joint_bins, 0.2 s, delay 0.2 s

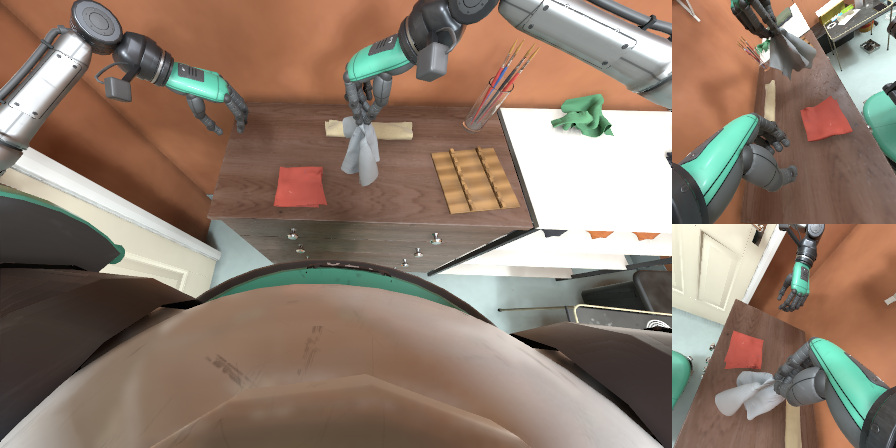R joints 77 43 -75 110 86 -61 -9, 425 -10 405, 1 0 -100, 28 96 1, 0, tips 15 37 124, 21 50 125, 4 48 125, -12 47 122, -27 49 109. L joints 26 62 -22 100 94 -76 -52, 443 289 333, 0 0 -100, -34 94 0, 31, tips 15 -24 124, 21 -69 126, 4 -70 126, -12 -70 121, -28 -72 109. Torso joints 356. Base. Head 6 66. Camera 72 4 720, 38 4 -92, 10 -99 0

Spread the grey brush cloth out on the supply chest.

128 127 128 128 128 128 128 0 128 128 128 128 128 128 128 128 128 128 128 128 128 128 128 128 128 128 128 128 128 127 83 128 128 128 128 128 128 128 128 128 128 128 128 128 128 128 128 128 108 128 128 128
